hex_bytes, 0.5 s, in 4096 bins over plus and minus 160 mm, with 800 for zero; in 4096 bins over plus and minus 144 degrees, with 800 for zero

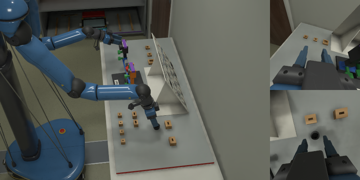R 106 1269 1088, 29 96 4, 13 0 -99, 52. L -86 1184 1674, 86 45 25, 28 1 -96, 45. Base. Camera 1348, 0 70 72, 100 0 0

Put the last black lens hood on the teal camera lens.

80B7FEA46800804800733800800800800800800841800800800
